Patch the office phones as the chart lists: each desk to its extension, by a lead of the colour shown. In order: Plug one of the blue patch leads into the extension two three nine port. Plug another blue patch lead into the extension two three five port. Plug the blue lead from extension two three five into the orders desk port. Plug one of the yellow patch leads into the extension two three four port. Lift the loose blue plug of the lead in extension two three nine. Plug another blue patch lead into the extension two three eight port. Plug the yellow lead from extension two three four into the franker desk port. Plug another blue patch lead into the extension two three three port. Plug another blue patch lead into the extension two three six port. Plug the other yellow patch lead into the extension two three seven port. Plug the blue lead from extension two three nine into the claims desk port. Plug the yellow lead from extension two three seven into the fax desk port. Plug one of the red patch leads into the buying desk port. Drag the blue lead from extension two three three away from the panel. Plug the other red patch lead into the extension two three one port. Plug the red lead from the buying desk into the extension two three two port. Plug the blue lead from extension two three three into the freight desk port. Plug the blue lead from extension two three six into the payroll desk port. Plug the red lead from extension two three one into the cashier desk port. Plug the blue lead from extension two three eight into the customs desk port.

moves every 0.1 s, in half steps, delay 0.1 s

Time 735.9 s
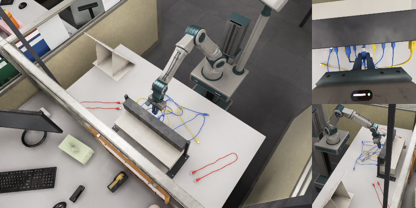C562 R485813403482596480423499564013e547724479

R494500491
R494500491
R492498490
R490498489
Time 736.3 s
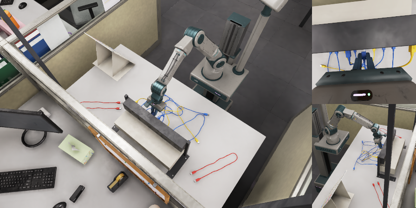C562 R484813401482596480423499564013e546725478

R489498488
R489500488
R486500484
R485502483496500502500
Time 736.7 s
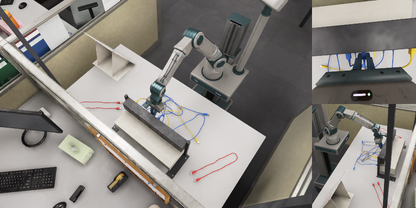C562 R483813400483597481423499564013e544726477

R488502485
hold
R496500495
R500498500
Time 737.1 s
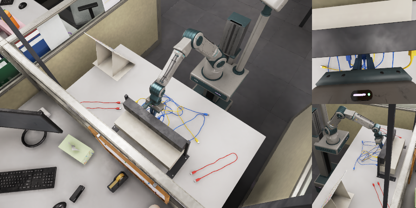C562 R482813400482596480423499564013e543727476

R502498501
hold
hold
R502498501500500500515
hold
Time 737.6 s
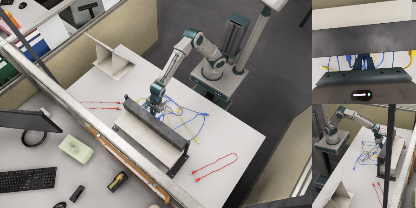C562 R482813400482596479423499564013e544726477

hold
hold
hold
hold
R506492509
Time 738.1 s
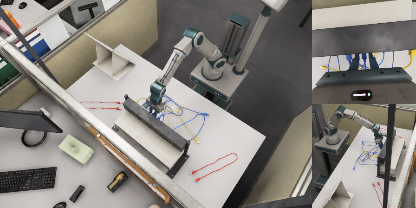C562 R482813400482596479423499564028e545726477

R519478522
R533462538500498500500
R543450551500494500500
R553448555500486500500
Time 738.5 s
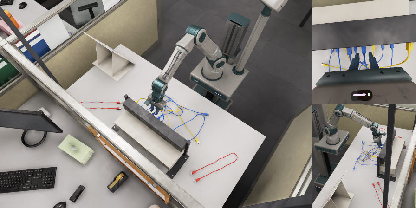C562 R485810402482596479423499564028e549722480

R563450554500474500500
R575460531501466498500e556470543
R582474498503462499500
R587488461503460499500
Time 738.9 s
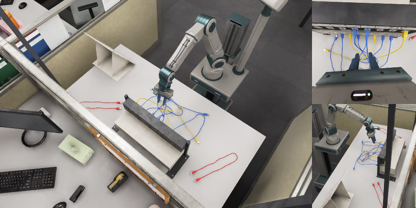C562 R496800413484596477416499554028e562714491

R592500438501458498500
R591514432502460497500
R585530433501460498500
R579544436501460498500
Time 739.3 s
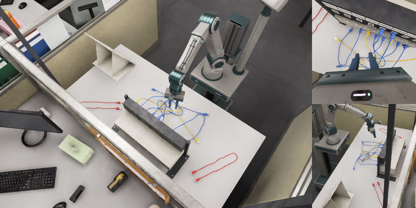C562 R516798403493596475403499524028e565713489

R575556439501460498500
R570566443500460500500
R568576446500460500500e453534455
R565580451500462500500
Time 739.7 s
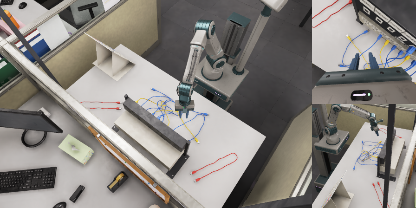C562 R532810390501597475400499496028e559717481

R560582451501462498500
R560584451500462500500
R560584451500462500500
R557586456500466500500
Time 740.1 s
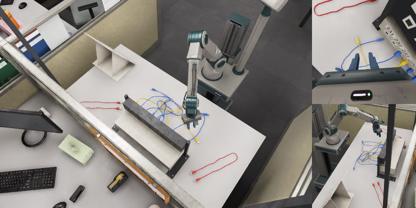C562 R543824381507597476404500472028e550726470

R548586462500470500500
R533580474500478500500
R515566488
R505542496
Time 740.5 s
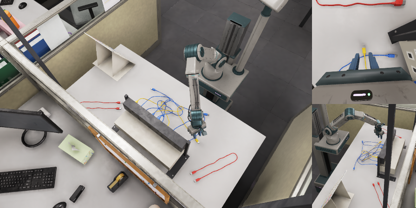C562 R555845372513597480414500449028e545737456

R500520500
R502504501
hold
hold
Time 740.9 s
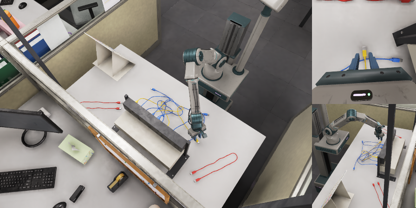C562 R556850371513597480415500448028e544739453

hold
R497512501
R497522501502500501500
R497530501
R498528499503500502500
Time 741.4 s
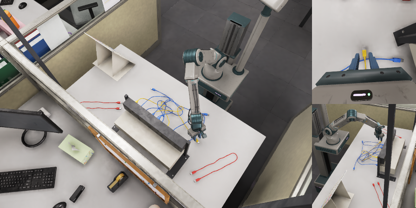C562 R555853372512597480415500448028e544740452

R499528502
R500526500
R499516502
hold
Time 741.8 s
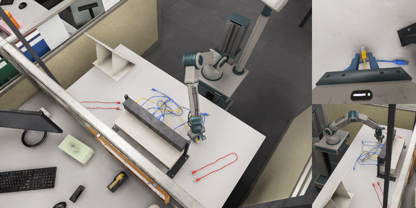C562 R555858372512598482415500448028e543743449

hold
hold
R500500500502500501472
hold
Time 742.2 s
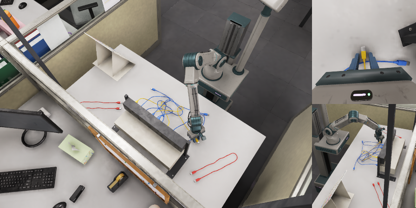C562 R555859372512598482415500448022e543744449

hold
hold
R500486500
R500464500
R496438502500502500500
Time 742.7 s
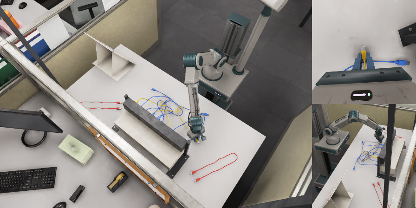C562 R555858372511598482415500448013e544743449

R490416508498506499500
R473410520500512500500
R454418539500522500500
R436434552500530500500e505456570
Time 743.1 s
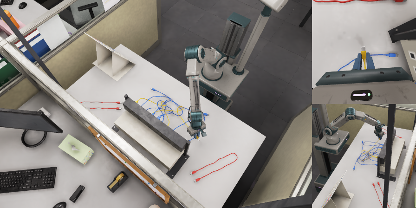C562 R553843374510598481412500452013e546735457

R427442558500534500500
R422448559500536500500
R422448562500536500500
R421450564500536500500
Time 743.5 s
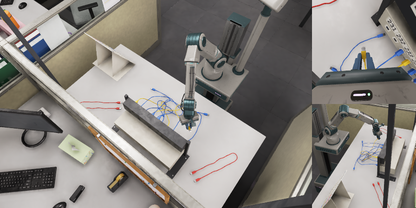C562 R538830385505598479404500474013e548726471

R419454564500538500500
R417458563500538500500
R417462563500538500500
R418466566500538500500
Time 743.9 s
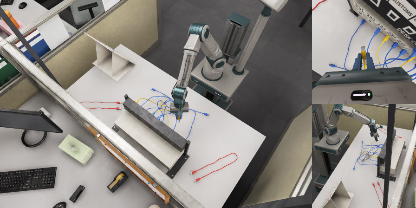C562 R522820398500597477400500500013e553720482

R417470566498538499500
R418476566500540500500
R417482566500540500500
R416484565500538500500
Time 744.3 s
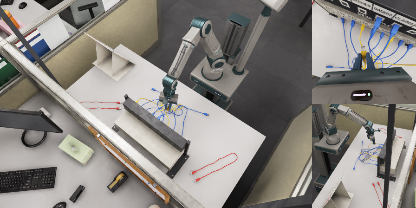C562 R505814412494597478404500527013e555717489

R416486565499538502500e489502521
R415488559499538502500
R415492548500536500500
R418500521500528500500
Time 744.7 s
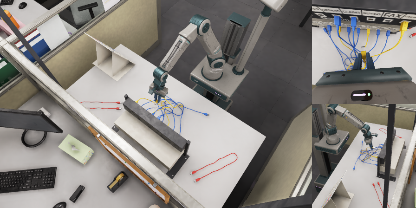C562 R487811425487597479415500553013e553718493

R428508490500516500500
R444514469500508500500
R457514463
R473510471
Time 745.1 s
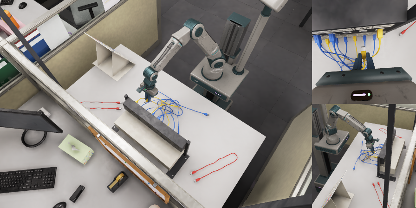C562 R473812425485597481423501564013e544723490

R487504487
R498500496
hold
hold
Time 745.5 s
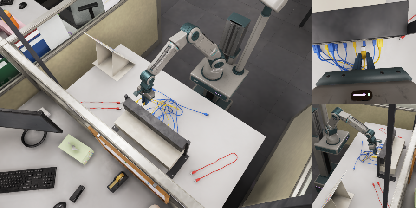C562 R469813421485597481424500564013e541726487

R496498495501500503500
R489496491
R487496487
R487500487
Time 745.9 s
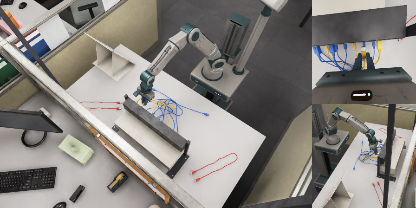C562 R468813420484597482424499564013e540727486

R491500487
R494500491
R494498491
R493498493
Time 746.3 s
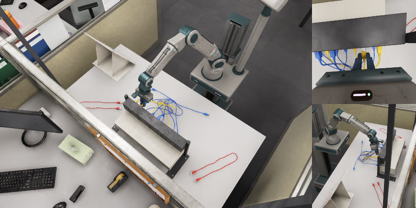C562 R466813418484597482424499564013e539728484

R492500490
R490498489
R488498485
R488500485
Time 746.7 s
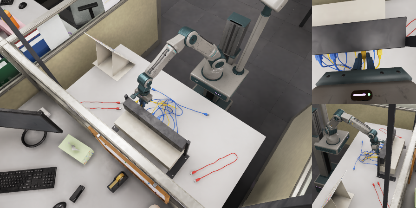C562 R465813417484597483424499564013e537730483

R486500484
R485502483
R487502487
R490502489
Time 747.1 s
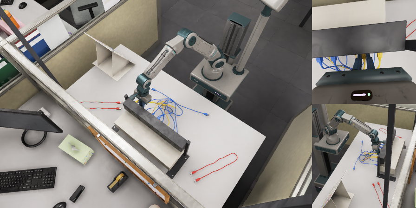C562 R464813416485597483424499565013e536731482

R493500496
R499500502
hold
hold
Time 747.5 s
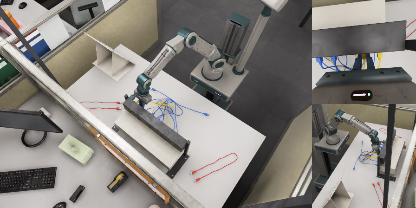C562 R464813416484597482424499564013e536731482

R500498500500500500515
hold
hold
hold
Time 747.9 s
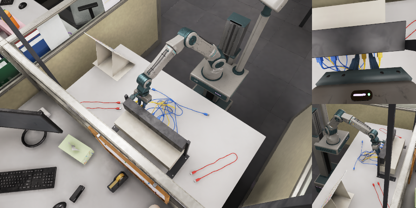C562 R464813415484597482424499564028e537730482

hold
hold
R503498502
R512486515
R524472530500498500500
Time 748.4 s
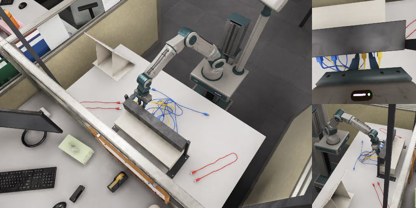C562 R464813416484597482424499564028e537730483

R539458544500494500500
R545452552501488498500
R547452556504478498500
R542460557507470497500
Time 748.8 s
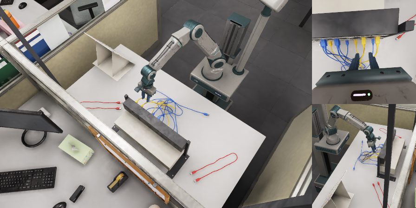C562 R472804425485597481420499560028e545723489

R522470554507464497500
R500480552506462494500
R477488551506460494500e474512529
R465494551507462497500e464520527
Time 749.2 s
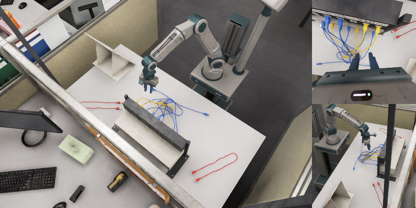C562 R475798436492598483407499538028e550719496

R453496551507462500500
R449500550507462500500
R448504552508462498500
R454508554507462500500
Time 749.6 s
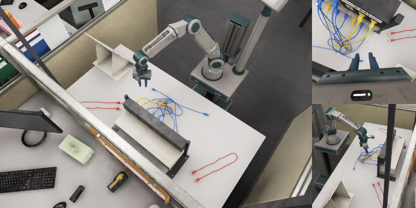C562 R467797446497599486401499514028e542724501

R460512555507462500500
R468518558506462502500
R477526559506462502500
R486530560508462503500
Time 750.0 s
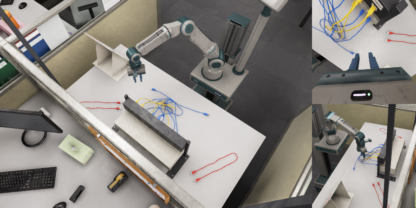C562 R458801459501600491401500483028e535729504

R488536552508462503500
R486540541508462503500
R477542528507464504500
R470542514507464504500
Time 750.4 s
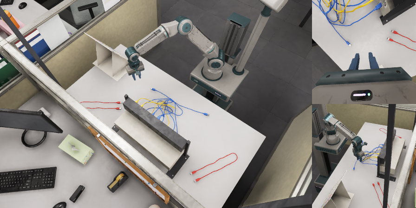C562 R455808469501600497410500457028e532732509

R462540500507462504500
R457542489507462504500
R452542482506462506500
R450540478505462508500
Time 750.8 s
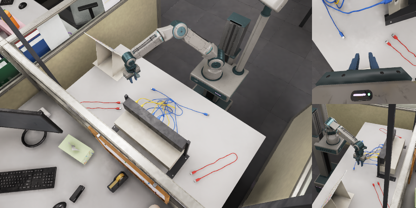C562 R447817468499600502424500435028e525738508

R448540474503462507500
R446540470503462507500
R442542468505462508500
R442542468505462508500
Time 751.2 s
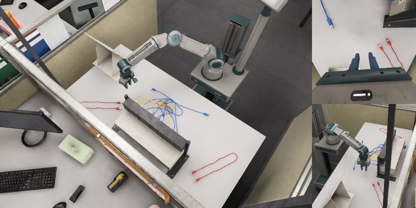C562 R436825463494600504445500416028e517749503

R442542468503462507500
R442542468502464508500
R442542465502464508500
R443542466501462510500
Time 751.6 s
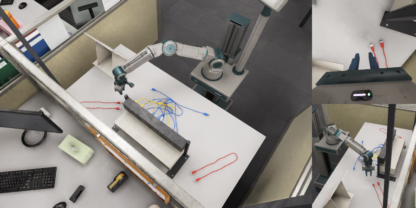C562 R424834456489599504469500405028e510763495

R447552468501464510500
R453562473500470507500
R470562481500482504500
R485552490501492503500
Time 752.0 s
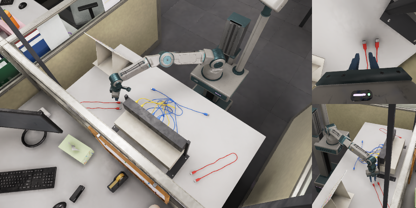C562 R415845450484599501493500400028e505779486

R496526500
R500510500
hold
hold
